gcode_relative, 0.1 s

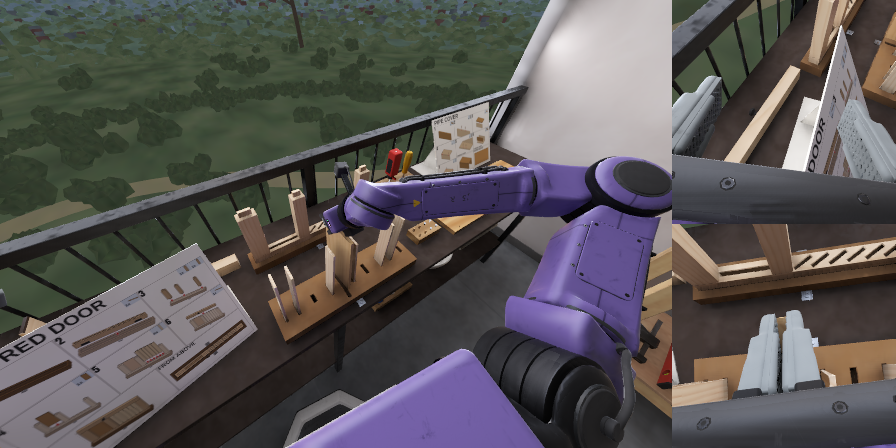R 487 -173 1076, 65 13 -75, 20 -98 0, 7. L 489 396 1179, 52 -69 -49, -84 -53 -15, 94. Base. Camera 122 -32 1482, 62 -27 -73, -40 -92 0

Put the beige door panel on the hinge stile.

T1 G91 G1 X15.0 Y8.3 Z0.5 A-0.1 B0.0 C4.1 S0.3
